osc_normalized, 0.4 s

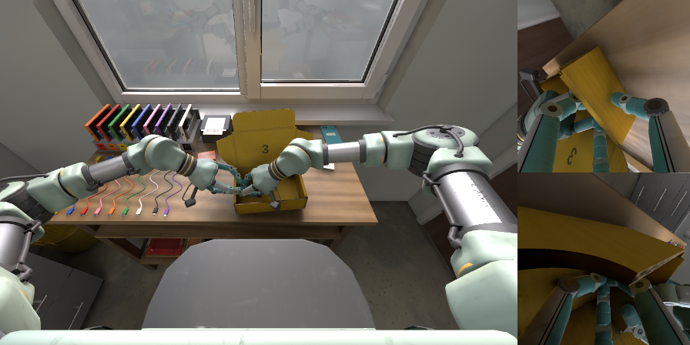R 460 49 16, 3 65 -76, 16 74 65, 0, tips 0 -2 145, 2 7 145, -8 4 146. L 456 78 52, 5 -71 -70, -4 70 -71, 29, tips 0 20 146, 15 -18 146, -17 -18 147. Base. Head 0 49. Camera 100 -1 536, 66 0 -76, 0 -100 0

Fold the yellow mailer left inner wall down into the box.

[0.003, -0.019, -0.004, 0.000, 0.000, 0.000, 0.55, 0.000, 0.000, 0.000, 0.000, 0.000, 0.000, 0.000, 0.000, 0.000, 0.001, 0.006, -0.070, 0.000, 0.000, 0.000, 0.77, 0.000, 0.000, 0.000, 0.003, 0.025, -0.003, 0.003, 0.022, -0.007, 0.000, 0.000, 0.000, 0.000, 0.000]
